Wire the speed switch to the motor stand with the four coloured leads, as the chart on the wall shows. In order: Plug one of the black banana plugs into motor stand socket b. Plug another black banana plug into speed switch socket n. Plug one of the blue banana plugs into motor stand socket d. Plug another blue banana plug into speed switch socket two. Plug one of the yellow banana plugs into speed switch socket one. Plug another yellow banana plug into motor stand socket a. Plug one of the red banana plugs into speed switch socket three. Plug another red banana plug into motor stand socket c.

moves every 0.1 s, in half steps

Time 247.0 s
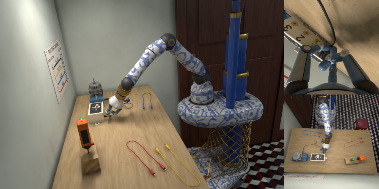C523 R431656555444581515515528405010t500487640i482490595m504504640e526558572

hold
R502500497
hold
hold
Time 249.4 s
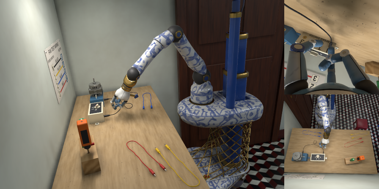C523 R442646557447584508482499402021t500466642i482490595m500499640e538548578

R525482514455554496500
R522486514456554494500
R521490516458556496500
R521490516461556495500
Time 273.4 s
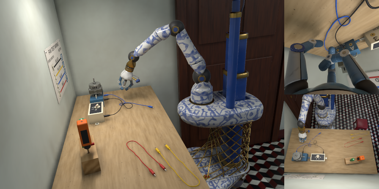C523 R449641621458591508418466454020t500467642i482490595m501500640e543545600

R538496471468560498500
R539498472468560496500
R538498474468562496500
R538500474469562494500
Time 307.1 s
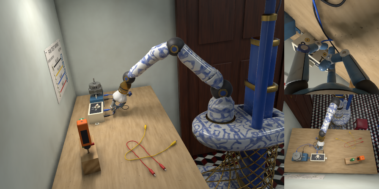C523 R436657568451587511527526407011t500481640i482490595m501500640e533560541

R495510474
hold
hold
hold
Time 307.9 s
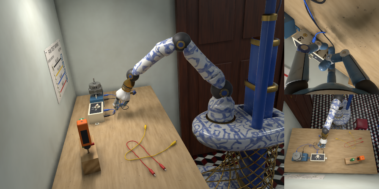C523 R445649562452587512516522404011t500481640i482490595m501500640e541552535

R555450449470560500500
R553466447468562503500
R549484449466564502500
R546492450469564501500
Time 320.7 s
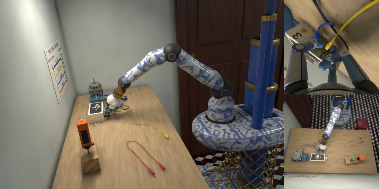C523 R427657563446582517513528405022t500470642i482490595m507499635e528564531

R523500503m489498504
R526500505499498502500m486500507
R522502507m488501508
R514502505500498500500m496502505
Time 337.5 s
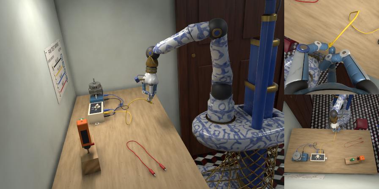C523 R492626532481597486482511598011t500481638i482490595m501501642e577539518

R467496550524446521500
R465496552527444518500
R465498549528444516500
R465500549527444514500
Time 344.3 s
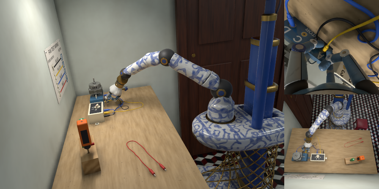C523 R425658608444581515515528405025t500469642i482490595m489500643e523576557

R506500502500500500500m516505499
Rm516503497
Rm508498496
Rt500489500m500496497
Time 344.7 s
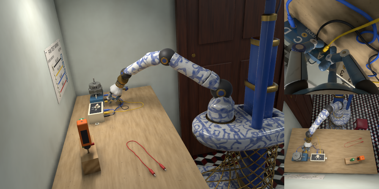C523 R425658608444581515515528405021t500469642i482490595m504502640e523576557

Rt500509499
Rt500520499m497499500
Rt500520500
Rt500515499
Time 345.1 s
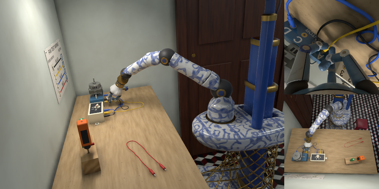C523 R425658608444581515515528405010t500483642i482490595m501501640e523576557

Rt500516495m499499500
R498500499t500523488m499496500
Rt500523487m499491499
Rm499485497
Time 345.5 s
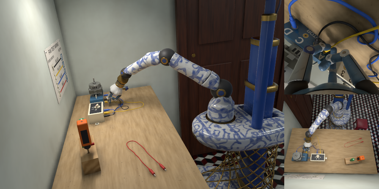C523 R425657609444581516514528405009t500490643i482490595m501506642e523576557

R499502494t500518489m501482495
Rt500516490m503481493
hold
hold
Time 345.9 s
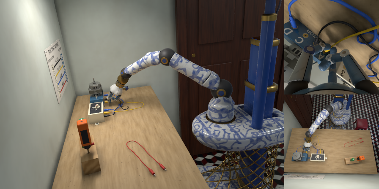C523 R425657609444581516514528405008t500489643i482490595m501505642e523576557

R498498499
R496494502
R496494502
R494496498
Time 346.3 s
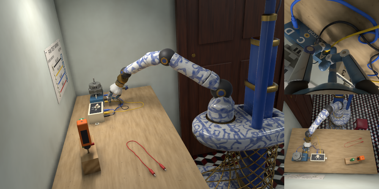C523 R425656609444581516514528405008t500489643i482490595m502505642e523576557

R492500497
R491500495
R489500494
R488500493
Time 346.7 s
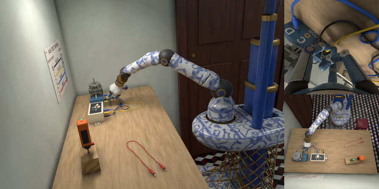C523 R424656610444581516514528405008t500489643i482490595m503505641e523577558

hold
hold
hold
R496500492
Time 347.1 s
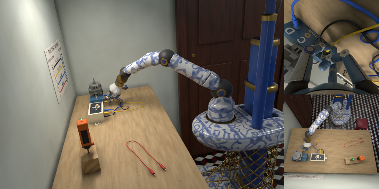C523 R424656610444581516514528405009t500489643i482490595m504505641e523577557

R500500493
hold
R496502495
R492500494
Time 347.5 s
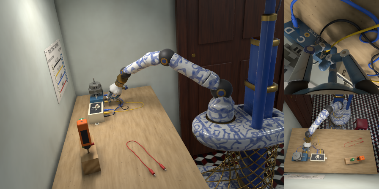C523 R424656609444581516514528405009t500489643i482490595m503505641e523576557

R488500493
R485500493
R483502492
R482502491
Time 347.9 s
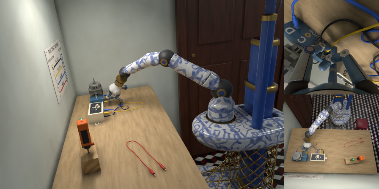C523 R424656610444582516514528405009t500490643i482490595m504505641e522578557

R481502488
R483502489
Rt500502498m495492499
Rt500501496m492488497
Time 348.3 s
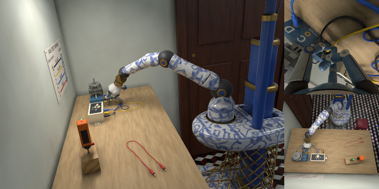C523 R423656609444582516514528405009t500489642i482490595m504505640e522578557

Rt500499497m491487496
Rt500502496
Rt500507494m491487499
Rt500513492m492487502
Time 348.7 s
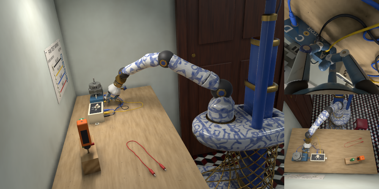C523 R422657609444582516514528405010t500485640i482490595m502503637e522579557

R495498496
R500498497
R504500495
R506500495
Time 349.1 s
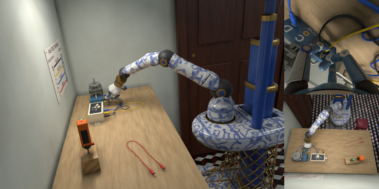C523 R423657608444581516514528405009t500486640i482490595m501503640e522577557

hold
hold
hold
Rt500497501m500495499
Rt500482502m501492498
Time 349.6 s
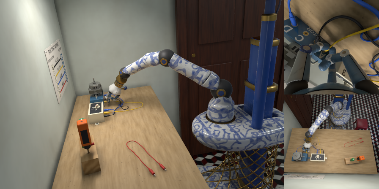C523 R423657608444581515515528405010t500484641i482490595m500502641e523577557

Rt500486499m501490497
Rt500486498m501491496
Rt500490499
Rt500494501m501494497
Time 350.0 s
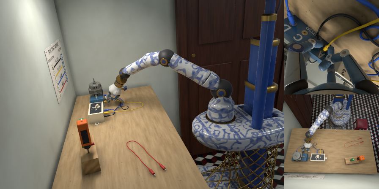C523 R423657607444581515515528405022t500465640i482490595m501497639e523577557

Rt500498502m501496498
Rm500498498
Rt500501501m500500499
Rm500501499
Rm500501500
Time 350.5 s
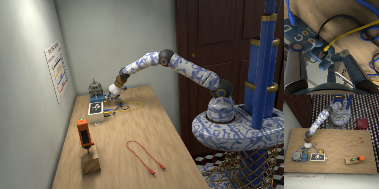C523 R423657608444581515515528405021t500465642i482490595m501500639e523577557

Rm500501500
R507496498500502500500m500500501
R527476485493510500500m500499501
R550454468484518501500m500498501e532440462
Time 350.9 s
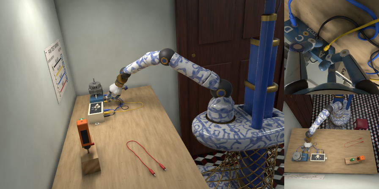C523 R426655607444582515512526404021t500465642i482490595m500501640e524574556

R561448443473534499500m500499500e538430444
R558456424464548498500t500501500e537436432
R551468413460556497500e532450429
R545476411457556497500e528460431
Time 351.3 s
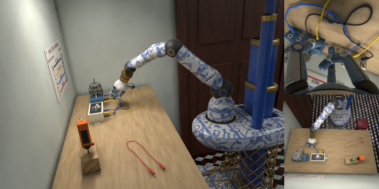C523 R437646593448584513482504402021t500466642i482490595m500499640e532560543

R541482413457558497500e527468435
R539486414460558497500
R538490411461558498500
R538492411461558498500
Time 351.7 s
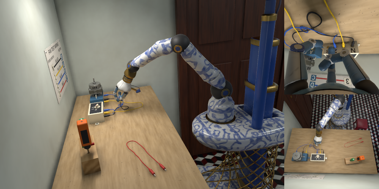C523 R446643575453588509444478420020t500466642i482490595m500499640e539554531

R540494412461560498500
R540496412461560498500
R537496412462560496500
R537498412461560495500e533488450
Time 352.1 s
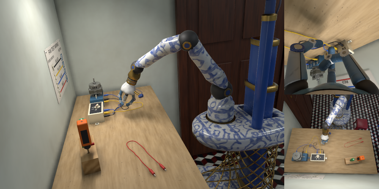C523 R454642556456590504417461459020t500466642i482490595m500499640e547549521

R539500414462560494500
R539498414463560492500
R539498414465560490500
R537500415465560490500
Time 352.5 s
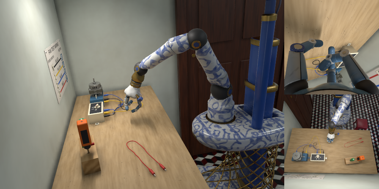C523 R462641538460592499409461510020t500466642i482490595m500499640e554547511

R537500415466560489500
R537500415467560487500e528502456
R536500414468560483500
R537502415469560481500
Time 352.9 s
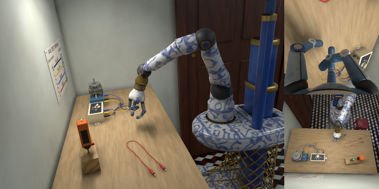C523 R470641520467594492421476556020t500466642i482490595m500499640e561547503

R536502417470560480500
R536500417470560477500
R536500417471562475500
R537502420474560472500e513516460
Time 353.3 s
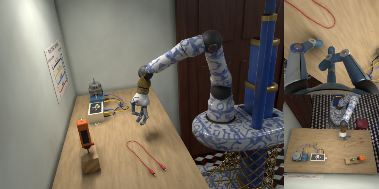C523 R478642502476596485451501587020t500466642i482490595m500499640e565549496

R536502417475560471500e510520457
R534504420479560469500
R534504420480560467500
R534504420481558465500
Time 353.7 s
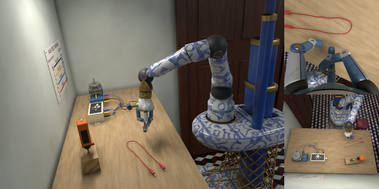C523 R486642485489597478495522597020t500466642i482490595m500499640e568553487

R534506420484558462500
R535508421486558459500
R534510423489556456500e487532467
R532510422490556454500e484534468
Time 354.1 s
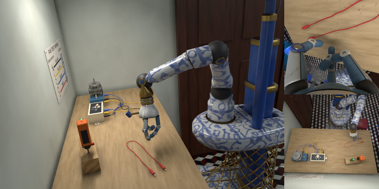C523 R493644468506595469542526587020t500466642i482490595m500499640e567558480

R531514423495554454500
R532516426497552452500
R530522432500548454500
R523528440500540460500
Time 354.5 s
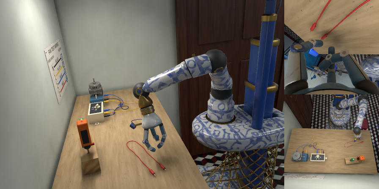C523 R500647452523590462577507564020t500466642i482490595m500499640e563565475

R518534456502528468500
R511536473500520477500
R505524486
R502510497500504497500
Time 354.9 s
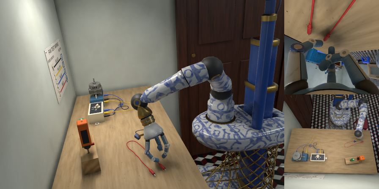C523 R503653445533585459585492551020t500466642i482490595m500499640e559570472

R500500500
hold
R498502499
R501514496499504502500e502510491
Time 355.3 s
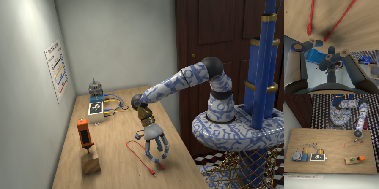C523 R503654445532585459586492551020t500466642i482490595m500499640e559571472

R503528490497506500500e503514487
R503534490500506500500
R501532496500504500500
R501524498
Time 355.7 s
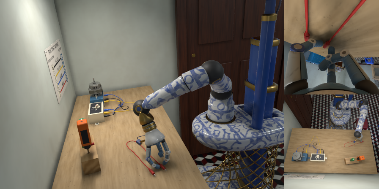C523 R504661443530585457588493547020t500466642i482490595m500499640e559573469

R500516500
Rt500503497
Rt500503497
hold
